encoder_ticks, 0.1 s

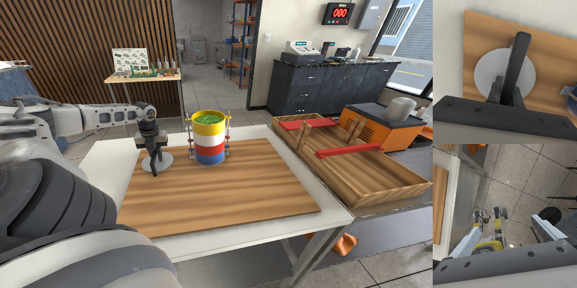R joints -7 133 40 110 -40 97 -139, 313 -255 386, 0 0 -100, 0 -100 0, 110. L joints 108 95 -125 81 -89 73 -140, 307 605 31, 0 0 -100, 81 -59 0, 15. Torso joints 362. Base. Head 44 35. Camera 103 62 473, 59 57 -57, 70 -71 0
1969,3559,2498,3295,1592,3152,469,110,3279,3131,629,2968,1039,2883,453,15,362,0,0,2048,2553,2446

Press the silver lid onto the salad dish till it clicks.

1969,3559,2497,3295,1592,3152,469,110,3281,3134,635,2971,1035,2890,465,0,363,0,0,2048,2552,2445
